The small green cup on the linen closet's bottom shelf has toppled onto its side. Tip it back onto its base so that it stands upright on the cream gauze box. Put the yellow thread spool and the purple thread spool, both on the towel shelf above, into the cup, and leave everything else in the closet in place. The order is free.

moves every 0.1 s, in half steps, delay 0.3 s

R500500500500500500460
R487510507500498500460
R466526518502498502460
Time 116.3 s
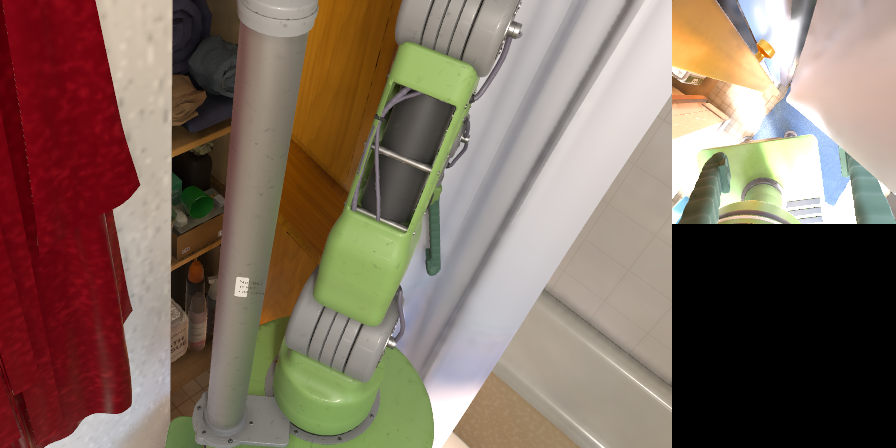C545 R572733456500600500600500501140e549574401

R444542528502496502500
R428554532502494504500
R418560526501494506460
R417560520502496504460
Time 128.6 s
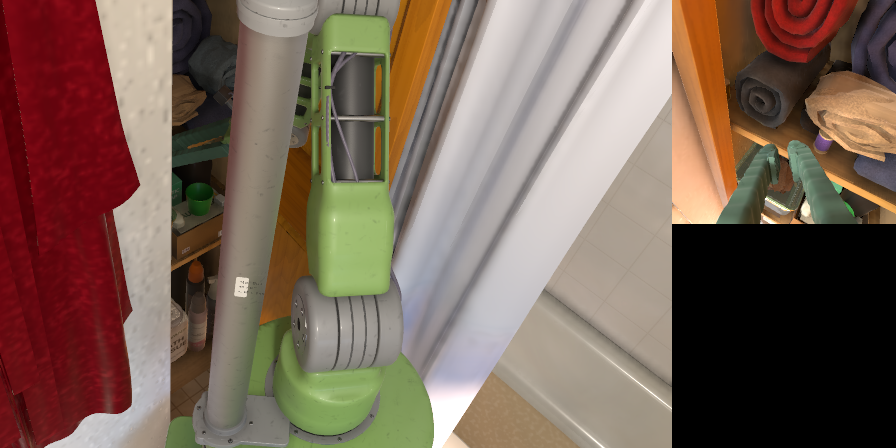C545 R456727512429564528522482596012e526592439

R427438505486452500500
R430458512492448499500
R442472511496454500500
R465484508500468502500
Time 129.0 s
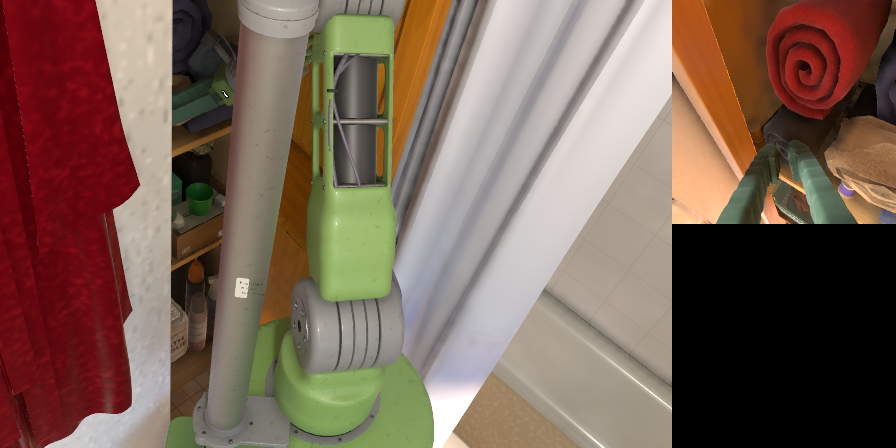C545 R442709510424565501500499600012e523592439

hold
hold
hold
R496502500500498500500
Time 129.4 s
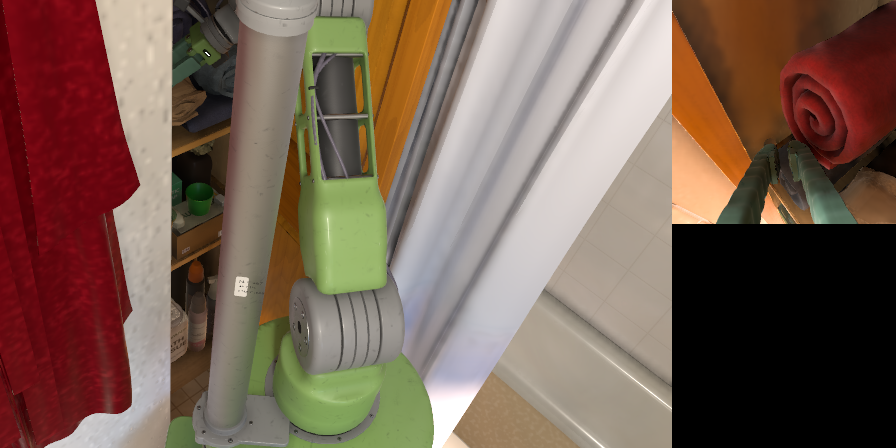C545 R434705512427566481476501597012e518601448

R482506486500488502500
R467512472499476506500
R458518465499470508500
R454522462497468508500
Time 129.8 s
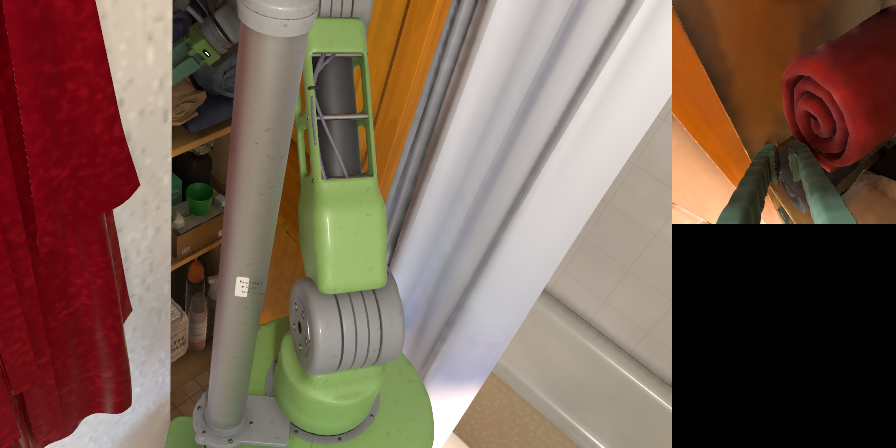C545 R432705510427565479472501596012e517602449

R456524462500470504500
R462530467500474502500
R468534468500476498500
R469538470502480496500
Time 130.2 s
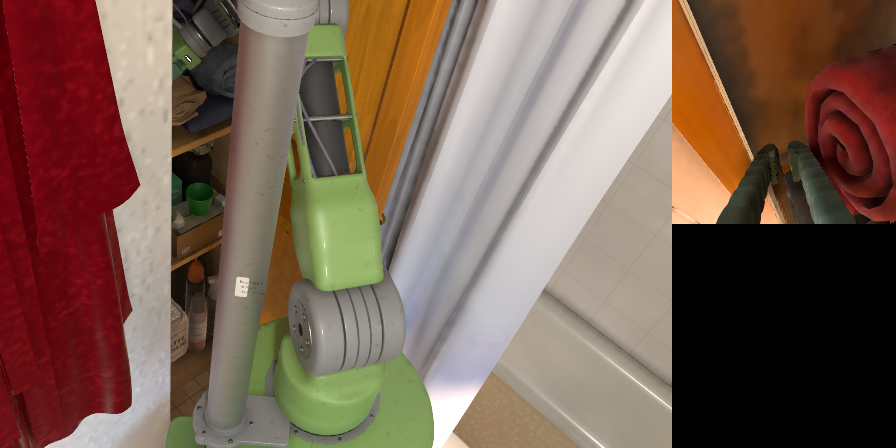C545 R423710503432562461451500587012e510612455

R478538481507486495500
R491534493509492491500
R498532500509496491500
R500528502507498493526
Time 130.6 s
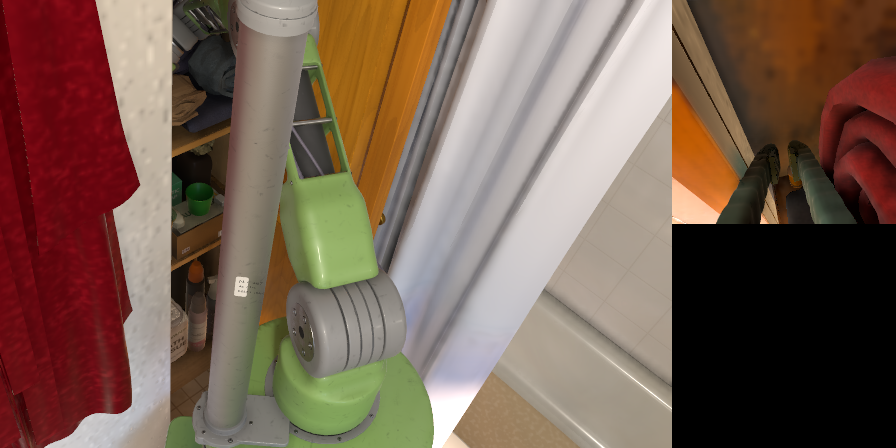C545 R417717497440564452438500579012e503619458

R501520508
R502514514500502500500
R502512520500506500500
R499512526
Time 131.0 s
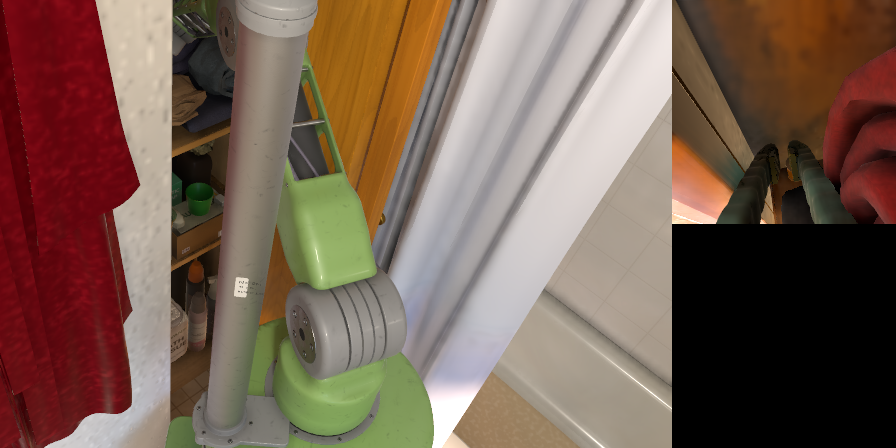C545 R416723497445570454435500576011e500622458

R499512528500506498500
R497512526500506498500
R494520515507504491500
R494530503512504483500
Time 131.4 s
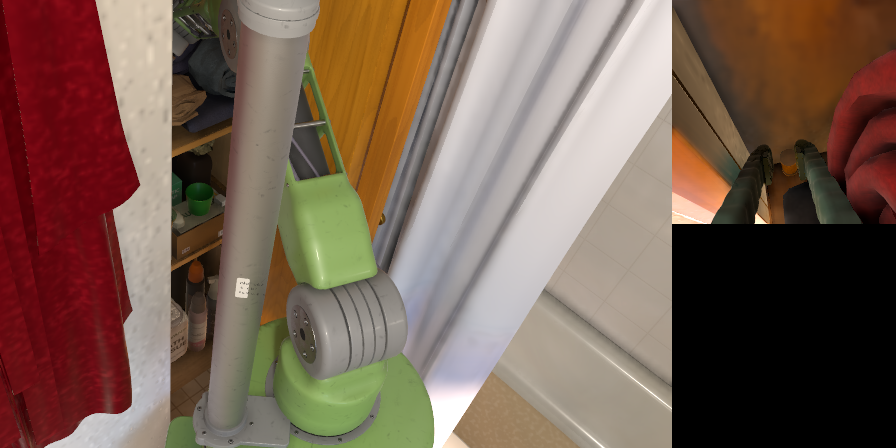C545 R417724500444570456438500578037e500623460

R489538495510502483500
R491542491508500483500
R497542494506500485500
R500544496506500485500
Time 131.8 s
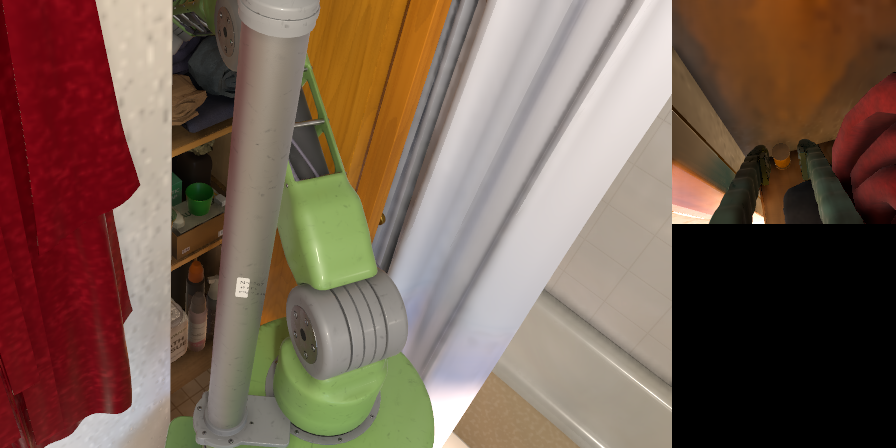C545 R415727501449577463439498580038e498620456

R494500501498502502500
hold
R502498502
hold
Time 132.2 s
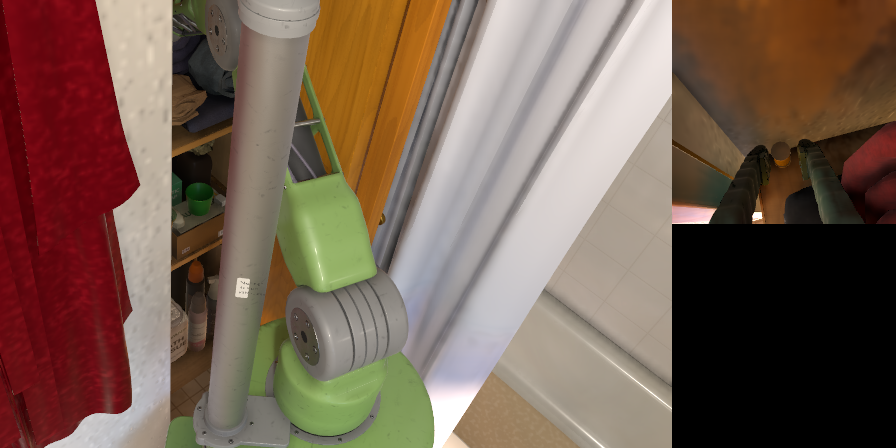C545 R414730501452581467439497579038e496618454

R502500504498500500500
R498500500500500500500
hold
R496502502504496502500
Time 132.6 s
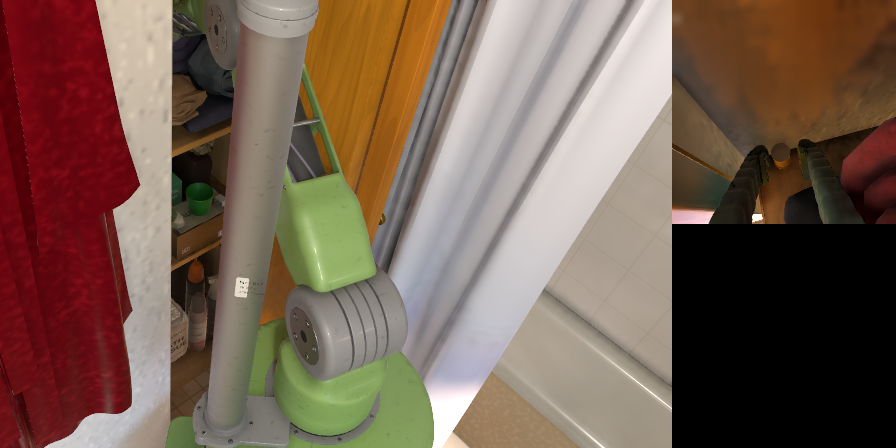C545 R415729500452581466439497579038e496619454

R494504497505488507500
R496510498507484507500
R498512498507484505500
R500514498506488503500
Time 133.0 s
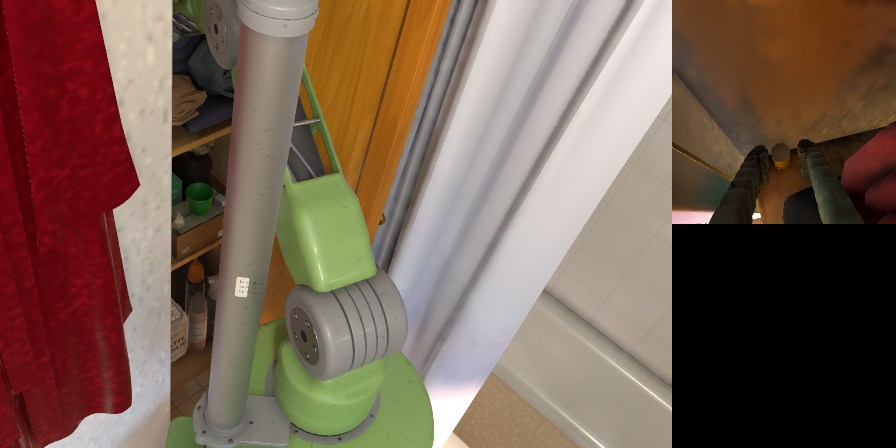C545 R414730500452581466436493576038e496618454

R500514498504494500500
R500516498502498496500
R500516498501500494500
R500516500500502496500
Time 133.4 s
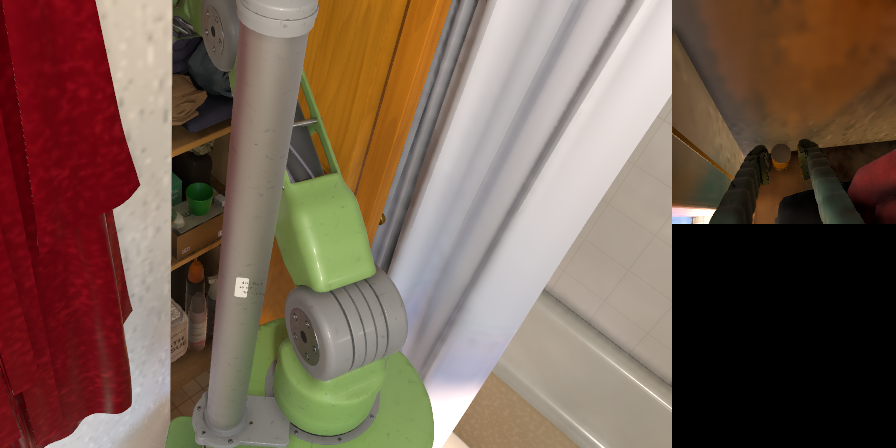C545 R414732500453582467429488570038e495619454

R502518500500502496500
R502516500501502494500
R500516500501500494481
R500514502
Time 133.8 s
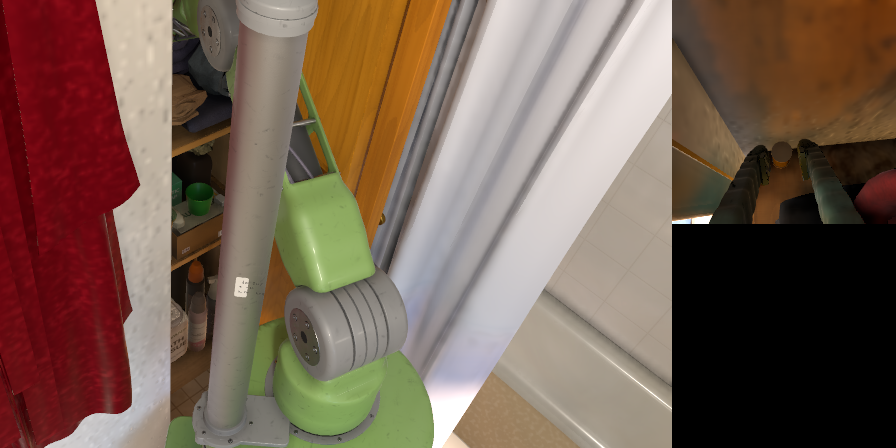C545 R414734500455584469429488569038e494619453

R502510502
R500506500498502500500
hold
hold
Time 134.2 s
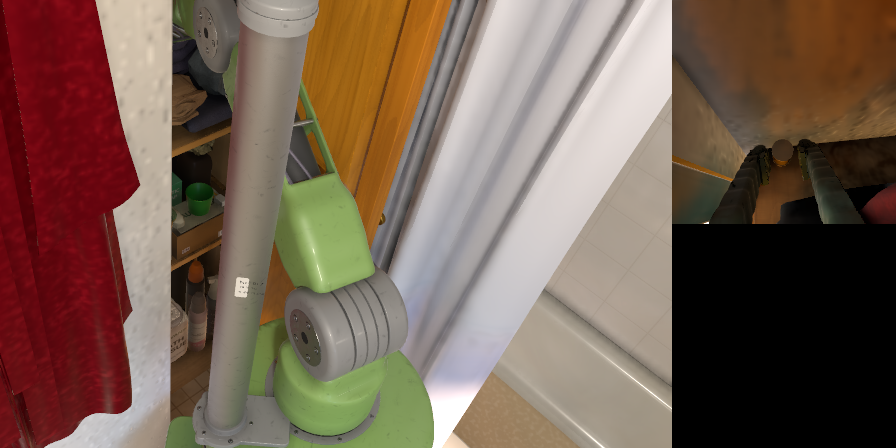C545 R414736500458586470429489569038e493619453

hold
hold
hold
R502502502498500502493
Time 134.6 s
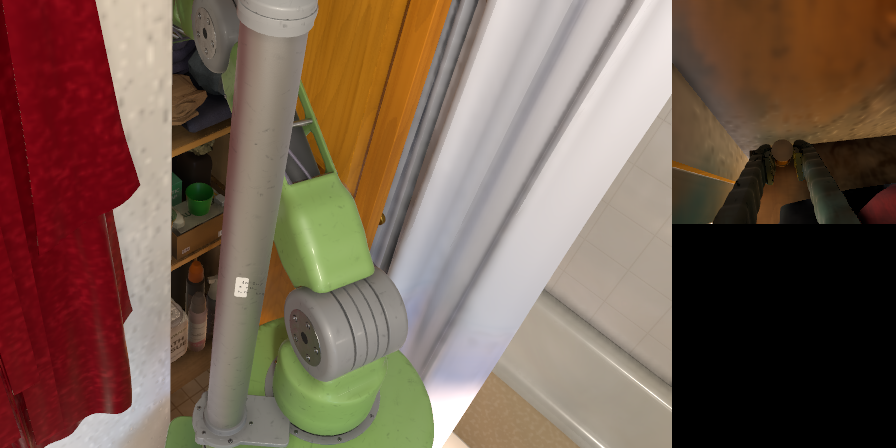C545 R413737499458586470429490570024e493619453

R502502502498500502504
hold
hold
hold
hold
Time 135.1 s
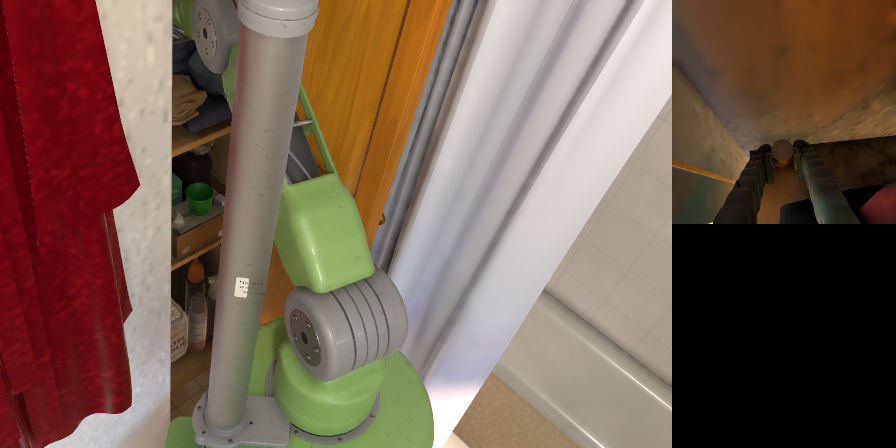C545 R413737499458586470429490569024e493619453

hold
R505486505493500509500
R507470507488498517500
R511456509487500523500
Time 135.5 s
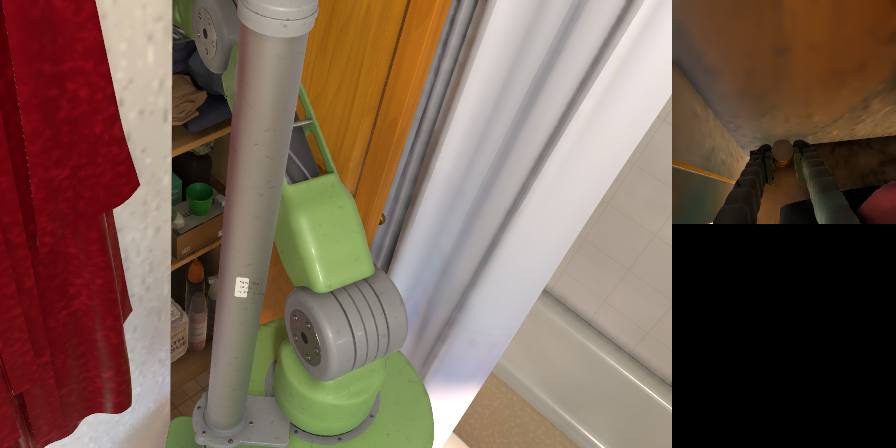C545 R413737499458586470429490569023e493619453

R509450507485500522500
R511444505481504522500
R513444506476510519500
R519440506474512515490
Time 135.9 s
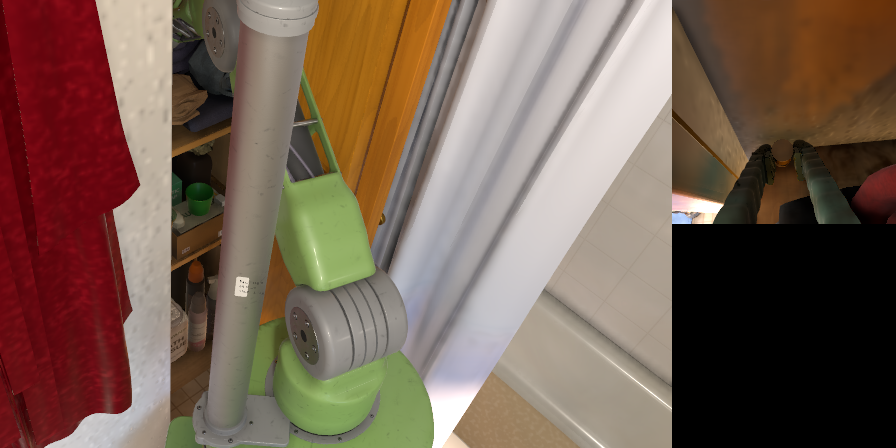C545 R415730500449578464430487570024e498620456

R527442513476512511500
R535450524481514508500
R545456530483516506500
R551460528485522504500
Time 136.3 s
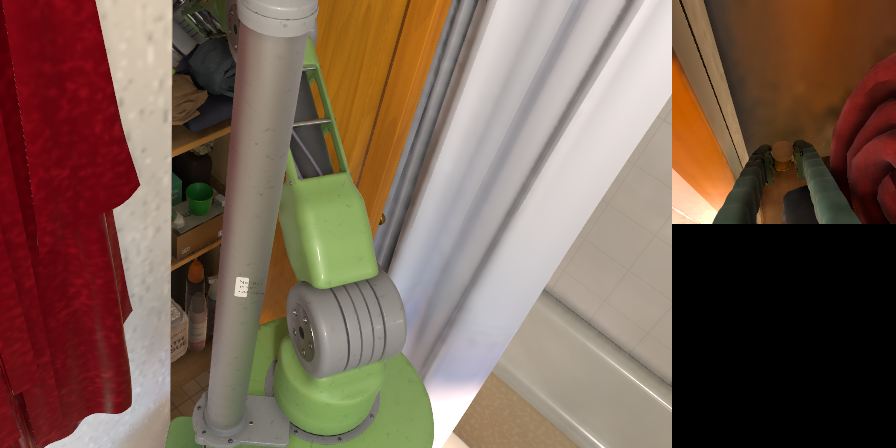C545 R418719501438565456436490576025e504620459

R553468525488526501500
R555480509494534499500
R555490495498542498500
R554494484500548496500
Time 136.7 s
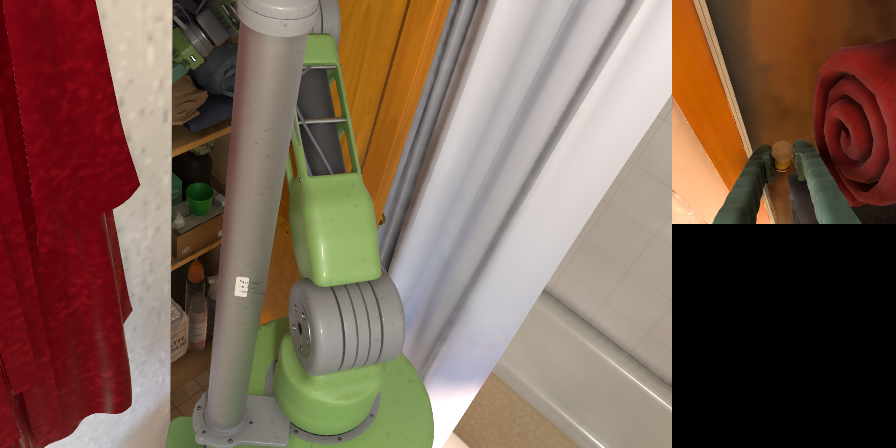C545 R429708508428556459450498586025e515616460

R553502482501548494500
R550514488499542494504
R549528498499538494500
R547546512499536494500
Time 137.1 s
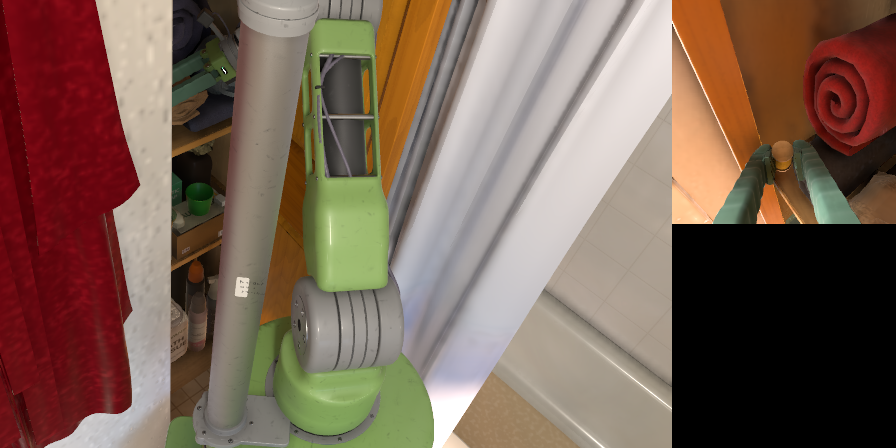C545 R441705507418555485482500598024e525596445

R546560522499536494500
R547568528499536494500
R547572528499536494500
R547576532497538492500
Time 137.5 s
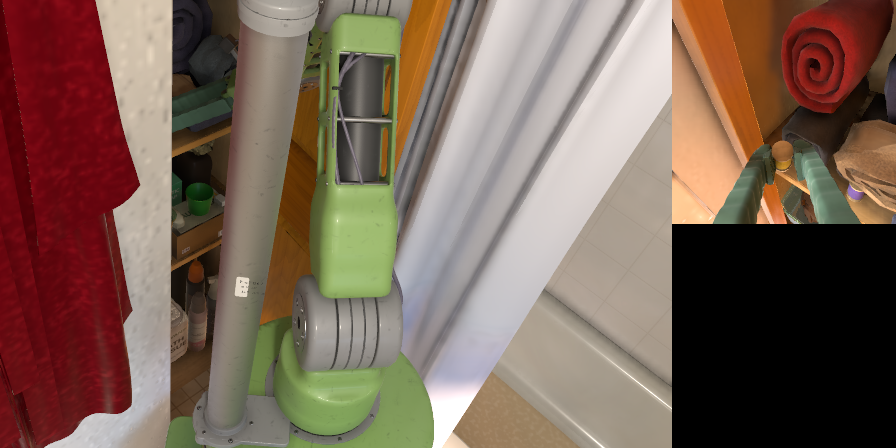C545 R452713508419558510512500599024e529592439

R548582538497536492500
R545584542497534492500
R541586545497532492500
R534586550497528492500
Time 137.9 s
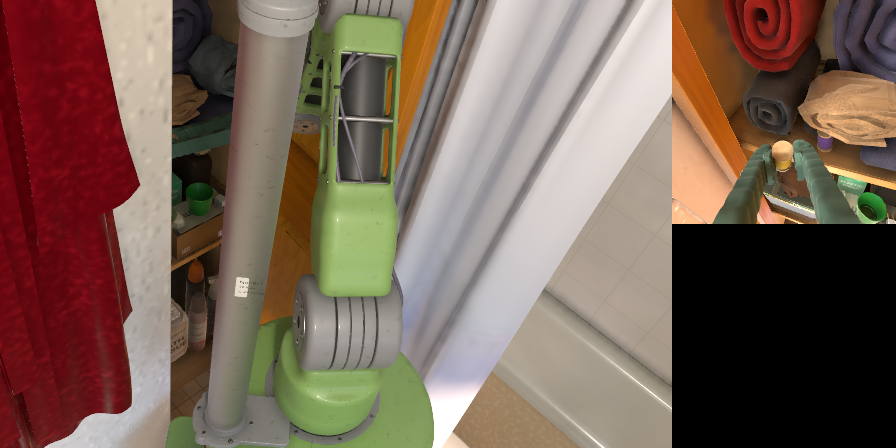C545 R462730515427562530539501592024e530596445

R530586554497524494500
R528588556497520494500
R526586555497520492500
R521584557497520492500
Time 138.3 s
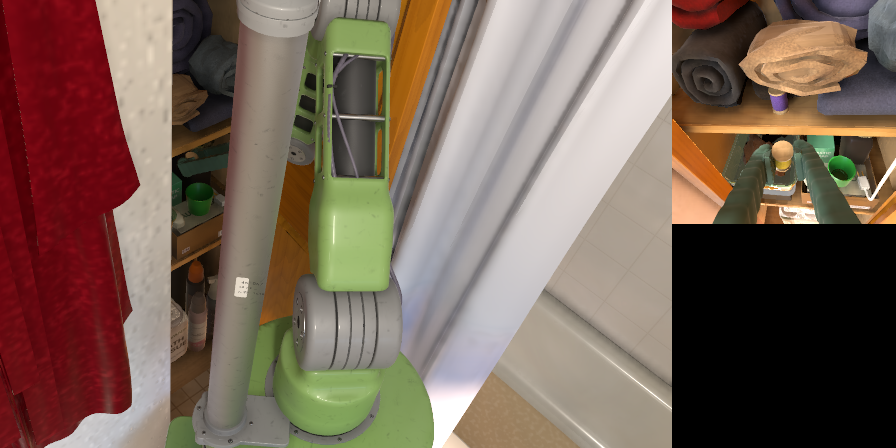C545 R470747524437566542556501583024e528603453

R517584558497518494500
R509584561495516493500
R498582566493514491500
R484578567493510491500
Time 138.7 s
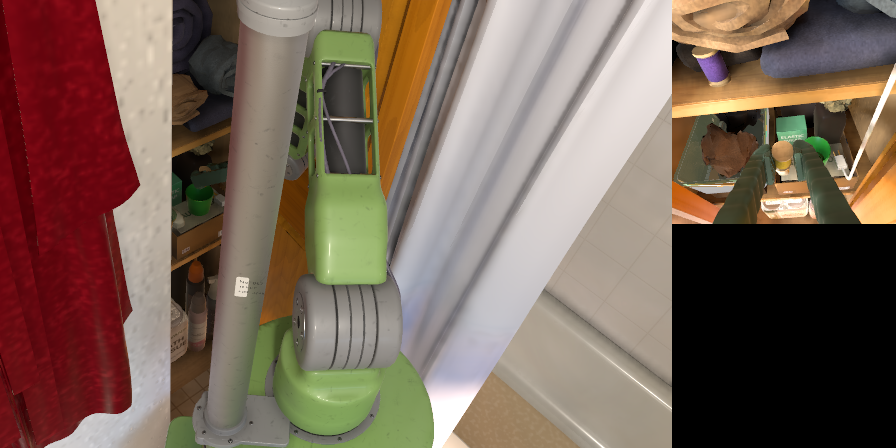C545 R476769537448571548569501573024e525622466

R474570565493508491500
R475556555495506493500
R481538542497504494500
R489518523
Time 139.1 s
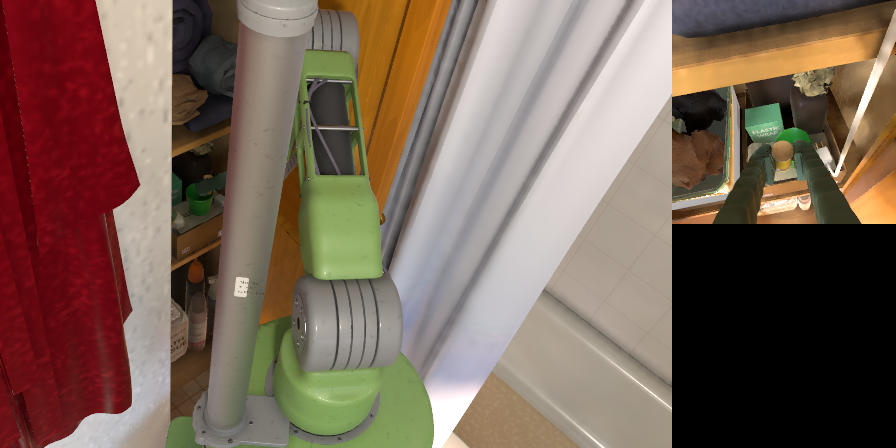C545 R475787551456576547575502566024e519638473

R495504507
hold
hold
R490506513509486495500
